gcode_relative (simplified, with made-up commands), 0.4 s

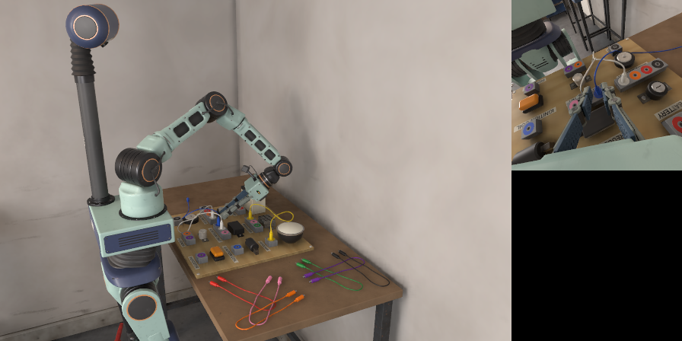R 366 158 86, -76 22 -61, 26 96 1, 22. Base. Camera -218 -1410 873, 39 85 -35, 91 -42 -1

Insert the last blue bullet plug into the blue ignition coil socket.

G91 G1 X7.5 Y12.7 Z53.2 A-2.0 B-6.8 C8.1 S27.8
